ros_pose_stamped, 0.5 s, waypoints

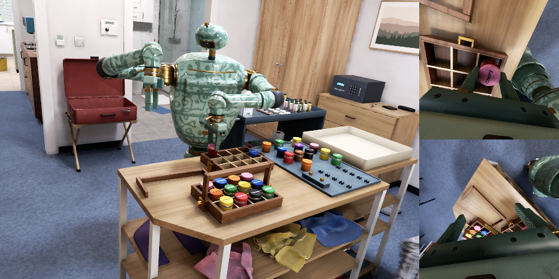R 471 -331 273, 20 1 -98, -93 31 -19, 110. L 432 -46 88, 0 1 -100, -95 -32 0, 45. Base. Camera 1723 -439 617, -90 26 -35, 24 97 10
right_pose: {position: {x: 0.4711, y: -0.3309, z: 0.2732}, orientation: {x: -0.585, y: 0.805, z: -0.055, w: 0.084}}
right_gripper: {position: 0.1100}
left_pose: {position: {x: 0.4321, y: -0.0458, z: 0.0882}, orientation: {x: -0.813, y: 0.582, z: 0.002, w: 0.002}}
left_gripper: {position: 0.0450}
base: {forward: 0.0000, left: 0.0000, turn_left: 0.000}

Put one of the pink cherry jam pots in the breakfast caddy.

right_pose: {position: {x: 0.4714, y: -0.3308, z: 0.2730}, orientation: {x: -0.585, y: 0.805, z: -0.055, w: 0.084}}
left_pose: {position: {x: 0.4326, y: -0.0426, z: 0.0567}, orientation: {x: -0.811, y: 0.585, z: 0.005, w: 0.000}}
left_gripper: {position: 0.0600}
